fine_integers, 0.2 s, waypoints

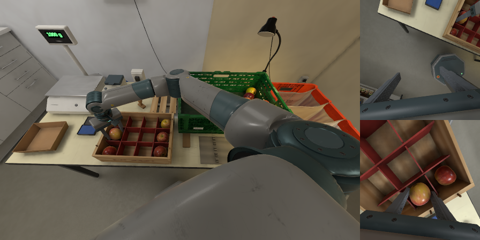R 593 130 72, 7 13 -99, -28 95 10, 69. L 354 453 348, 0 0 -100, 0 -100 0, 128. Base. Head -29 55. Camera 119 -32 681, 51 -28 -82, -48 -88 0
59266,13025,7150,-4284,30132,1819,6856,35358,45322,34848,-31413,-6,37,12800,0,0,0,-5025,9520

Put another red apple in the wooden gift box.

59172,12978,5137,-4277,30086,1910,8356,35348,45308,34852,-31415,-7,33,12800,3,-5,-2,-5025,9500
